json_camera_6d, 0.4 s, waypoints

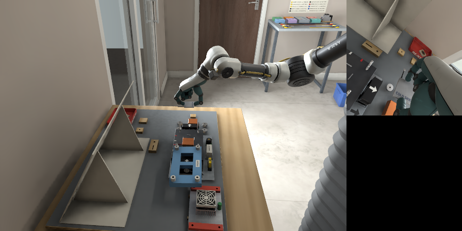R 64 -40 1024, 2 85 52, -100 -3 9, 22, tips 16 21 107, 17 71 108, 6 45 63, -10 42 56, -22 41 51. Base. Camera 1466, -2 -85 -52
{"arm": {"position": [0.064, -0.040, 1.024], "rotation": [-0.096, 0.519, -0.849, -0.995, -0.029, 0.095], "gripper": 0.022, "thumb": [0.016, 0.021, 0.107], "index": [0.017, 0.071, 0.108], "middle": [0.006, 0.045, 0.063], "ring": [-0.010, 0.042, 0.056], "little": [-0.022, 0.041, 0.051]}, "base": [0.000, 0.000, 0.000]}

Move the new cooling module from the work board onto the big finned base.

{"arm": {"position": [0.057, 0.028, 0.927], "rotation": [-0.094, 0.518, -0.850, -0.995, -0.026, 0.094], "gripper": 0.007, "thumb": [0.016, 0.028, 0.105], "index": [0.018, 0.064, 0.106], "middle": [0.006, 0.045, 0.063], "ring": [-0.010, 0.043, 0.056], "little": [-0.021, 0.041, 0.052]}, "base": [0.000, 0.000, 0.000]}
